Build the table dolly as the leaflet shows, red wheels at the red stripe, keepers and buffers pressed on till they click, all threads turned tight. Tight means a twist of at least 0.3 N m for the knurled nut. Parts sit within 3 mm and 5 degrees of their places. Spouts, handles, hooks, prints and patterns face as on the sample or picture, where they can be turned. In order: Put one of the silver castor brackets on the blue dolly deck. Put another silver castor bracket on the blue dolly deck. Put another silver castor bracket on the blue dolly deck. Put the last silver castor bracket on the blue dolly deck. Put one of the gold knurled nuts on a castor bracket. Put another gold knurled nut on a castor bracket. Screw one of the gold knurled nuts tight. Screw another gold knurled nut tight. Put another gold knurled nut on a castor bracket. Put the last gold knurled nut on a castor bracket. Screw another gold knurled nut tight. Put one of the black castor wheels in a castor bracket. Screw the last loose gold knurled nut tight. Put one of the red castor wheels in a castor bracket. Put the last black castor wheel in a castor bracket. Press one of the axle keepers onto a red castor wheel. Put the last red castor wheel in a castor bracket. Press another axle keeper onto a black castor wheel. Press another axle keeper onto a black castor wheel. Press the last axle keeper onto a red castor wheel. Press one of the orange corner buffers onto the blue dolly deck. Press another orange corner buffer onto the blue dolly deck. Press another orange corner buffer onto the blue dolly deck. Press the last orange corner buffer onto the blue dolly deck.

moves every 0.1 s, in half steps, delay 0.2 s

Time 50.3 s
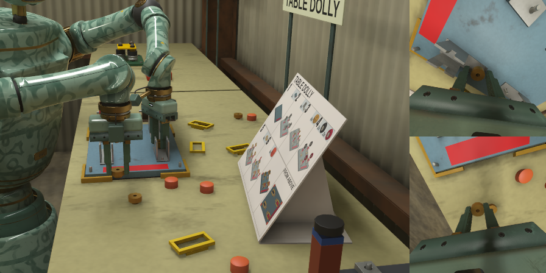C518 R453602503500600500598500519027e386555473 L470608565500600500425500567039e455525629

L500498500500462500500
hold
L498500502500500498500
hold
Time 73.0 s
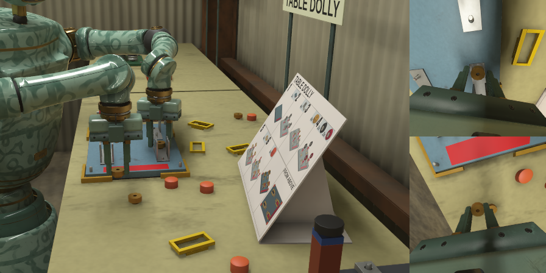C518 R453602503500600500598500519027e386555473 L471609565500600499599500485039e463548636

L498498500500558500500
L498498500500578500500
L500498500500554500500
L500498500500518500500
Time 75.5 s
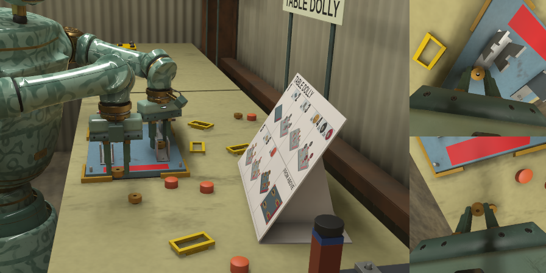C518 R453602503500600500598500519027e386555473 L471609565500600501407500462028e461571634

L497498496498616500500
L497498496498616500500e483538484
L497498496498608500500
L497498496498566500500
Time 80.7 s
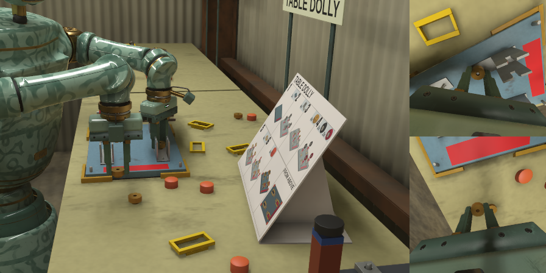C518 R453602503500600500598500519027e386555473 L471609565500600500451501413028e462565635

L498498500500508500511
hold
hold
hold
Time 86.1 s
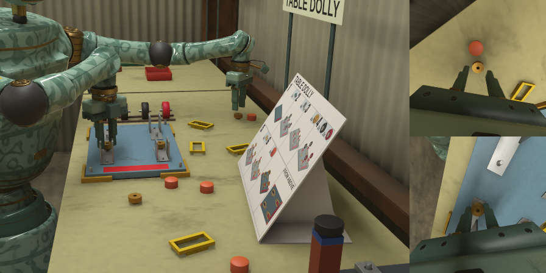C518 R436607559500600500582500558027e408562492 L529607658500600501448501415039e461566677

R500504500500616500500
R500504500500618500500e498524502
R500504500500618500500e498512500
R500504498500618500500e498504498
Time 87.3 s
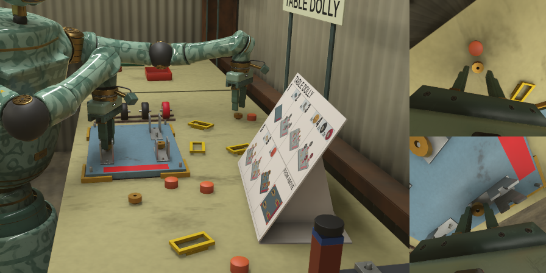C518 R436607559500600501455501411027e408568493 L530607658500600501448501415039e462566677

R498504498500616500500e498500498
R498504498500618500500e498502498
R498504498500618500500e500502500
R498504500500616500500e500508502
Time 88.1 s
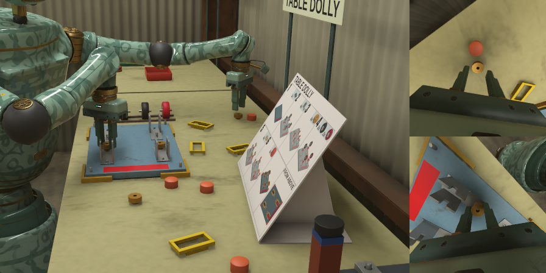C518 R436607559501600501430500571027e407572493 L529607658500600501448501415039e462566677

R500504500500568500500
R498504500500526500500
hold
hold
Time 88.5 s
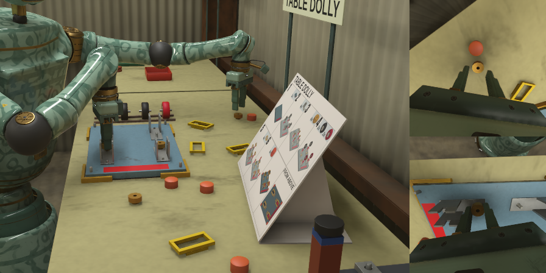C518 R436607559501600501464500593027e407578496 L529607658500600501448501415039e461566677

R500504500500500500511
hold
hold
R498498500
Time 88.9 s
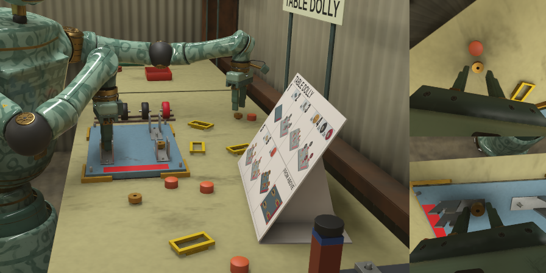C518 R436608559500600501464500593038e407578496 L530607658500600501448501415039e461566677

R498498500500492500500
R498498500500450500500
R500498500500406500500
R500498500500388500500
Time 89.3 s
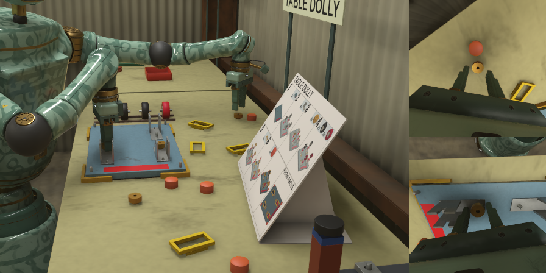C518 R436608559500600501449500586038e407577495 L530607658500600501448501415039e461566677

R500500500500386500500
R498500500500386500500
R498498500500386500500
R500498500500384500500
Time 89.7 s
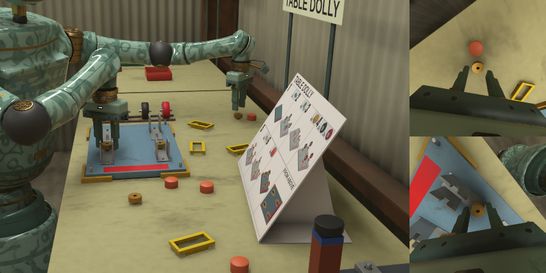C518 R436608559500600501400500506038e407569493 L530607658500600501448501415039e461566677

R500498500500386500500
R500498500500384500500
R498498500500384500500
R498498500502386500500
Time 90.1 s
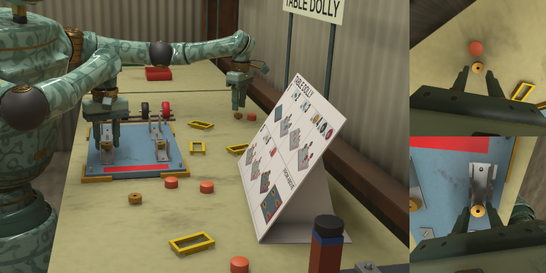C518 R436608559500600500425500434038e408560491 L530607658500600501448501415039e461566677

R498498500502386500500
R500498500500386500500
R500500500500386498500
R498500502500384500500
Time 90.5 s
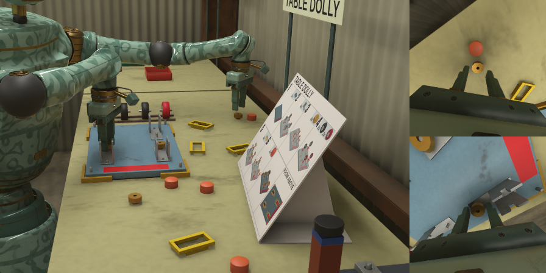C518 R436608559500600500514500401038e407553491 L530607658500600501448501415039e461566677

R498498500500384500500
R498498500500386500500
R498498500500386500500
R498498500500384500500
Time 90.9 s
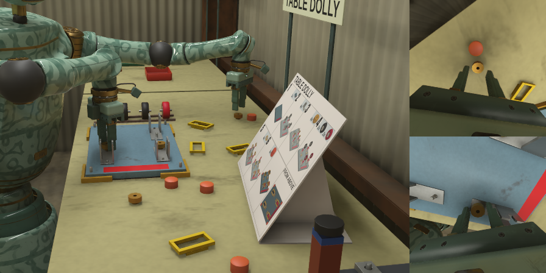C518 R436608559500600500585500448038e407546491 L530607658500600501448501415039e461566677

R498498500500384500500
R498498500500384500500
R498500500500384500500
R498500500500384500500
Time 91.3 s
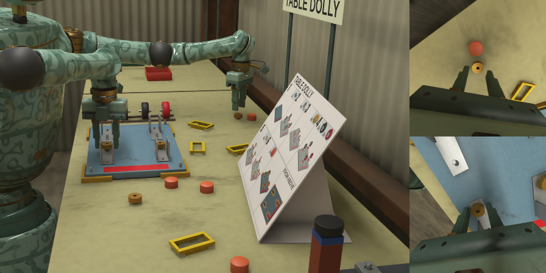C518 R436608559501600500594499534038e407541492 L530607658500600501448501415039e461566677

R500498500500384500500
R500498500500386500500
R498498500500394500500
R498498498500434500500
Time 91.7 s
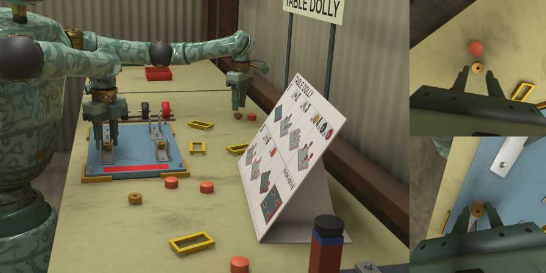C518 R436608559501600500544499590038e406536493 L530607658500600501448501415039e461566677

R500500500500476500500
R498500500
hold
R498498500500504500462
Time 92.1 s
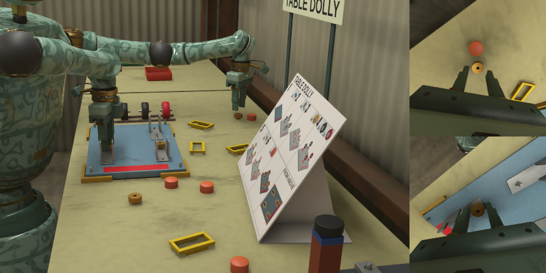C518 R436608559501600500515499599038e406535494 L530607658500600501448501415039e461566677

R500498500500516500500
R500500500500534500500
R500500500500568500500
R500500500500598500500
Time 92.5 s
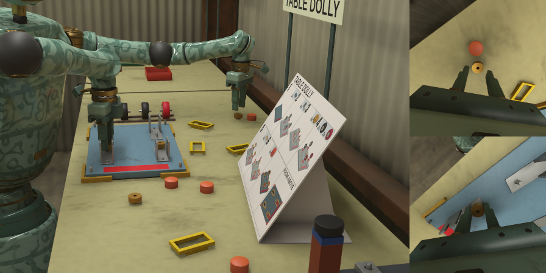C518 R435608559501600500528499596028e406535493 L530607658500600501448501415039e461566677

R500500500500612500500e503526493
R500500500500614500500
R500500500500614500500
R500500500500614500500
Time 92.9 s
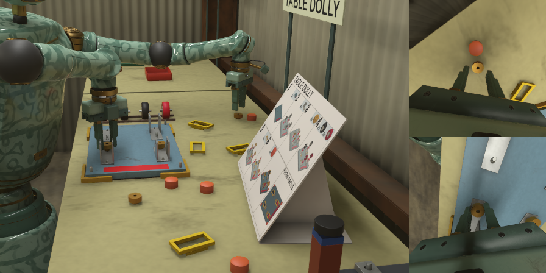C518 R436608559501600500593499536028e407540492 L530607658500600501448501415039e462566677

R500500500500616500500
R500500498500616500500
R498500498500614500500
R498500498500614500500
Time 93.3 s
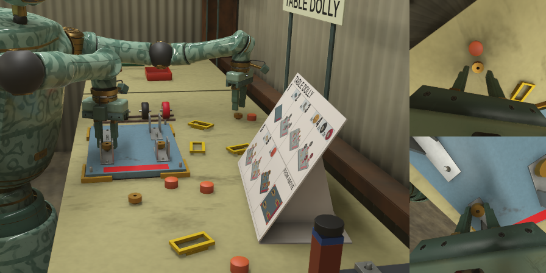C518 R436608559500600500592500461028e407545492 L530607658500600501448501415039e462566677

R498498500500614500500
R498498500500614500500
R498498500500616500500
R498498500500616500500e500536498
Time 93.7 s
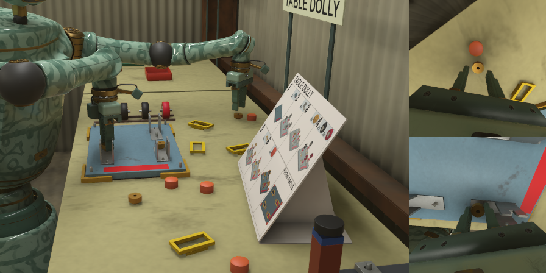C518 R436608559500600500529500404028e408550491 L530607658500600501448501415039e462566677

R498498500500616500500
R498498500500616500500
R498498500500614500500
R498498500500614500500
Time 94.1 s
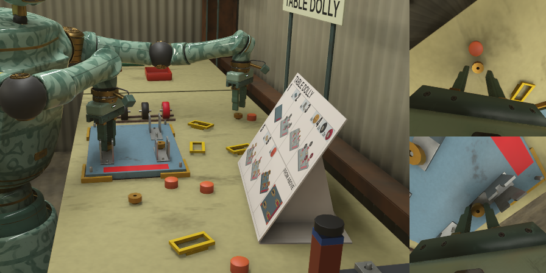C518 R436608558500600500435500424028e408558491 L530607658500600501448501415039e462566677

R498498500500614498500
R498498500500616498500
R498498502500616500500
R498498502500614500500
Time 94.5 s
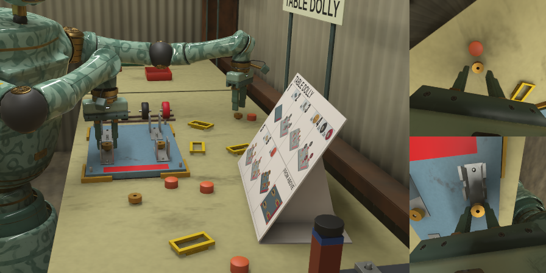C518 R436608558500600500400500491028e407565492 L530607658500600501448501415039e462566677

R498498502500614498500
R498498502500606498500
R500498502502564500500
R500498502500522498500
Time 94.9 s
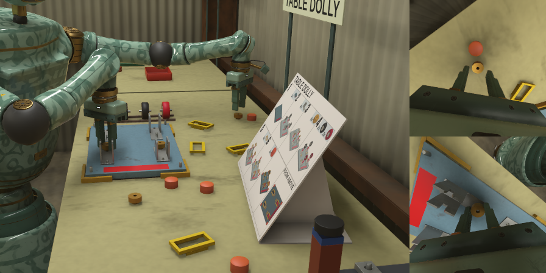C518 R436608558500600500428500569028e407572493 L530607658500600501448501415039e462566677

hold
hold
R500498500500498498510
hold
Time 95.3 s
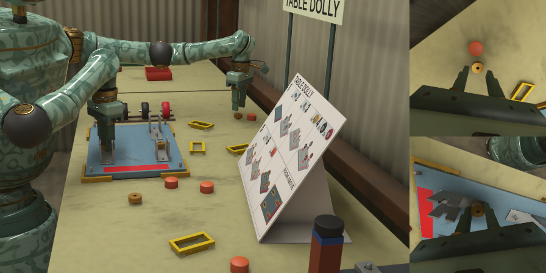C518 R436608558500600501435500576034e407573494 L530607658500600501448501415039e462566677

R498500500500490500500e500506502
R498500500500450500500
R500500500500406500500
R500498500500388500500
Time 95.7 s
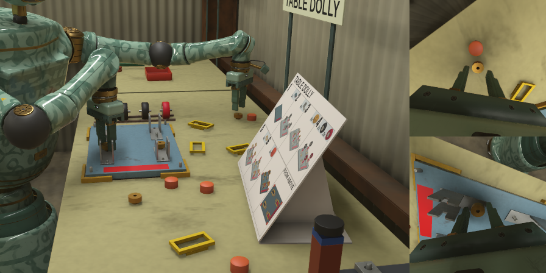C518 R436608558501600501423500564038e407572493 L530607658500600501448501415039e462566677

R498498500500386500500
R498498500500384500500
R500498500500384500500
R500498500500384500500
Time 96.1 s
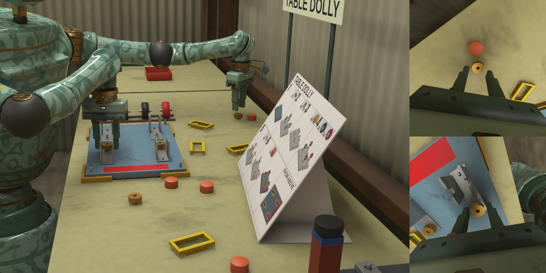C518 R436608558500600501404500471038e407564491 L530607658500600501448501415039e462566677

R498500500500386500500
R498500500500386500500
R498498502500384500500
R498498502500384500500
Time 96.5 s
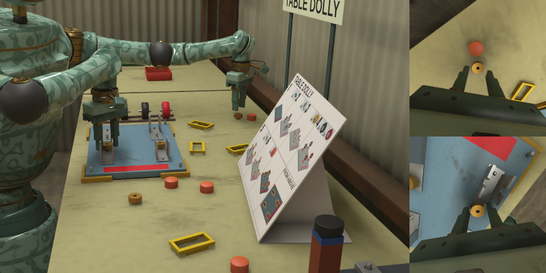C518 R436608559500600500452500413038e408556491 L530607658500600501448501415039e462566677

R500498500500386500500
R500498500500386500500
R498498500500386500500
R498498500500386500500
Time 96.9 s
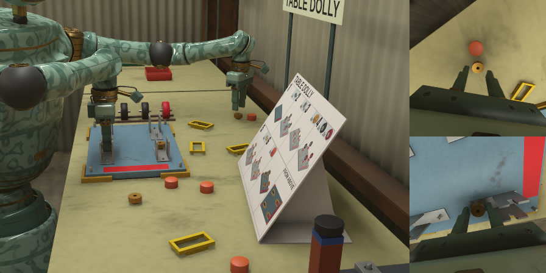C518 R436608559500600500537500407038e408549491 L530607658500600501448501415039e462566677

R498498500502384500500
R498498500500384500500
R498498500500384500500
R498500500500384500500
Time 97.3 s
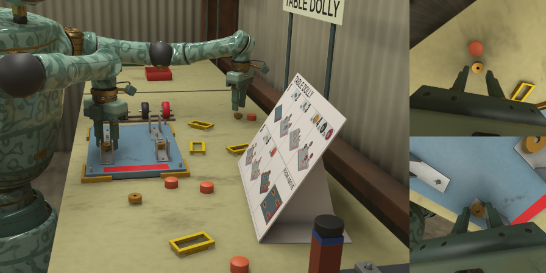C518 R436608559501600500595499470038e407543492 L530607658500600501448501415039e462566677

R498500500500386500500
R498498500500386500500
R500498500500386500500
R500498500500384500500
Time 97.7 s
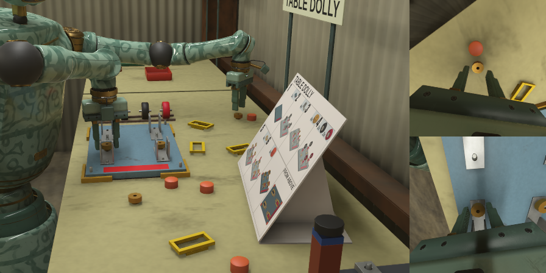C518 R436608559501600500584499555038e407538493 L530607658500600501448501415039e462566677

R498498500500384500500
R498498500500384500500
R498498500500392500500
R500498498498434500500
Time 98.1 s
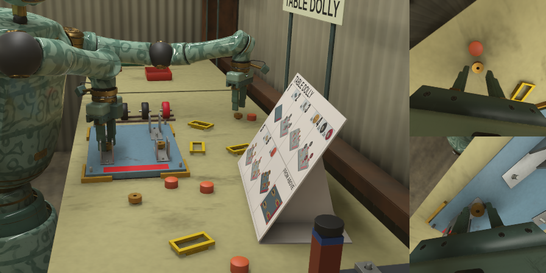C518 R436608559501600501500499600038e406534494 L530607658500600501448501415039e462566677

R498500500500478500500
R498500500
hold
R500498500500502500461
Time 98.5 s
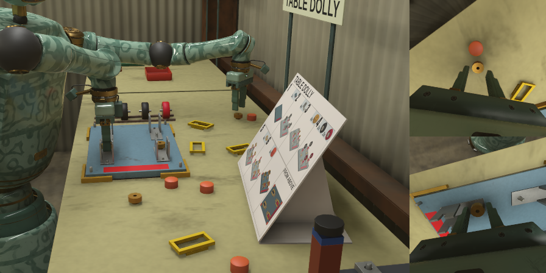C518 R436608558501600501481499598038e406533494 L530607658500600501448501415039e462566677

R498498500498514500500
R498500500500534500500
R498500500500568500500
R498500500498598500500e503520495
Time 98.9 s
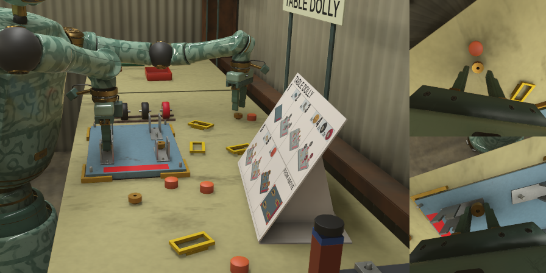C518 R436608558501600501500499600028e406534494 L530607658500600501448501415039e462566677

R498500500500610500500
R498500500500614500500
R498500500500612500500
R498500500500612500500
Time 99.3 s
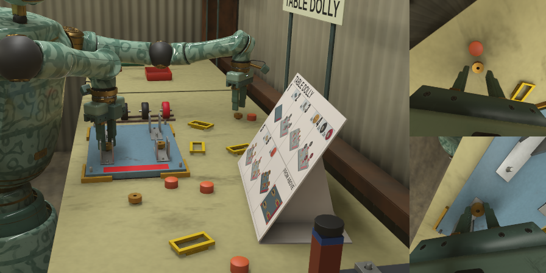C518 R436608559501600500574499567028e407538493 L530607658500600501448501415039e461566677

R498500500500614500500
R498500500500614500500
R498500500500612500500
R498500500500612500500
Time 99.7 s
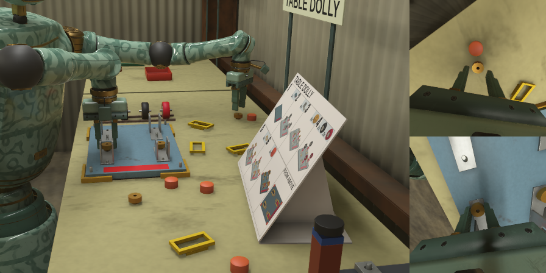C518 R436608559501600500599499487028e407542492 L530607658500600501448501415039e461566677

R498500500500614500500
R500498500500614500500
R500498500502612500500
R500498500502612500500
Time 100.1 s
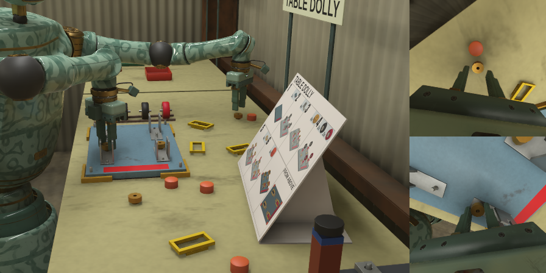C518 R436608559500600500554500416028e407547491 L530607658500600501448501415039e461566677

R500498500500614500500
R500498500500614500500
R500498500502614500500
R498498500500612498500e500538500
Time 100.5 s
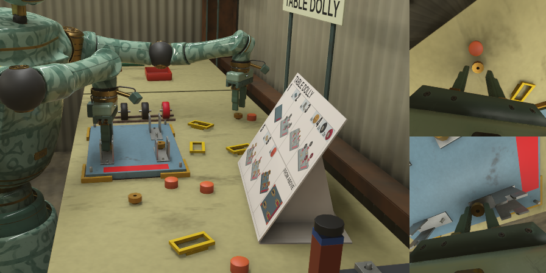C518 R436608559500600500471500404028e407553491 L530607658500600501448501415039e461566677

R498498500500612500500
R498498500502612500500
R498498500500614498500
R498498500500614500500
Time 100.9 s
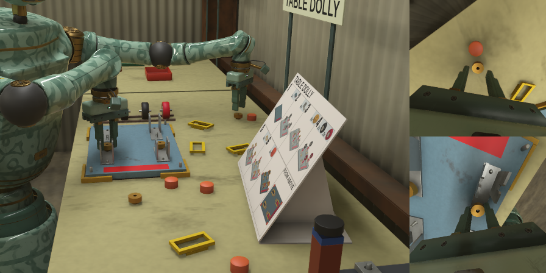C518 R436608558500600500408500460028e407561491 L530607658500600501448501415039e462566677

R498498500500612500500
R498498500500612498500
R498498500500612498500
R498498500500606498500
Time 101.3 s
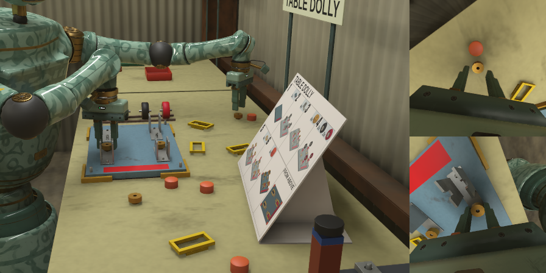C518 R436608558500600501410500544028e407568492 L530607658500600501448501415039e461566677

R498498500500566500500
hold
hold
hold
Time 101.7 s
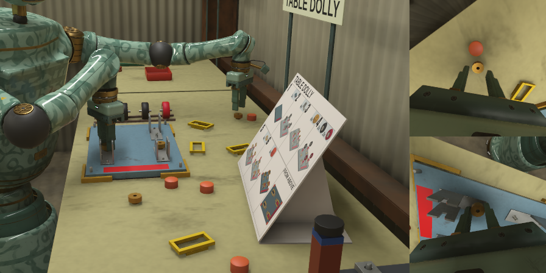C518 R436608558500600501435500576028e407573494 L530607658500600501448501415039e461566677

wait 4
R496498501500500498510
hold
R498498500500500500500
hold
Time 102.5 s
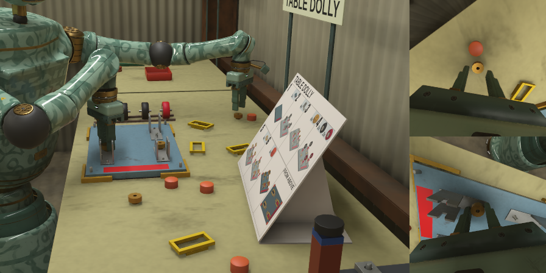C518 R435608558501600501434500575038e407573493 L530607658500600501448501415039e461566677

R500500500500474500500
R498498500500426500500
R498498500500394500500
R500498500500386500500
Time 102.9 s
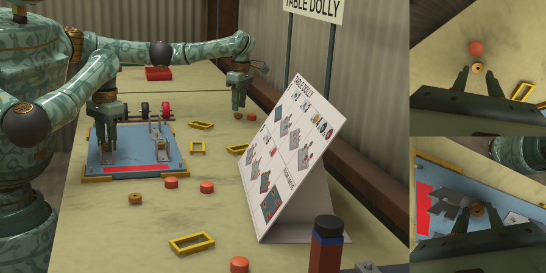C518 R435608559500600501411500546038e407570493 L530607658500600501448501415039e461566677

R500498500500386500500
R498498500500386500500
R498500500500386498500
R500500500500386498500e500474498
